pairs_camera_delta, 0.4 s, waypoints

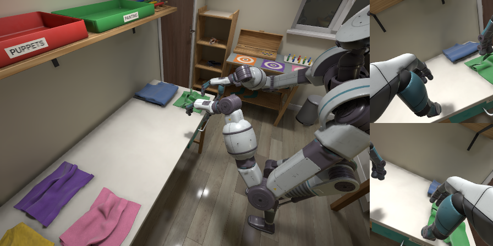R 163 -172 1146, -34 73 59, -87 -49 10, 71, tips 21 12 153, 30 103 154, 5 104 154. L 75 -45 1011, -19 50 84, 87 49 -9, 70, tips 21 -13 153, 30 -103 155, 6 -103 154. Base. Camera 1649, 4 -73 -68

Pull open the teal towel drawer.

R: position x=-1 y=+0 z=+2 rotation rx=-0.1 ry=+0.1 rz=-0.1 grip=-1 thumb thumb_x=+0 thumb_y=+1 thumb_z=+0 index index_x=+0 index_y=+0 index_z=+0 middle middle_x=+0 middle_y=+0 middle_z=+0 | L: position x=-1 y=+0 z=+2 rotation rx=-0.1 ry=+0.1 rz=-0.1 grip=-1 thumb thumb_x=+0 thumb_y=+0 thumb_z=+0 middle middle_x=+0 middle_y=+0 middle_z=+0 | base forward=-26 left=+22 turn_left=-0.1
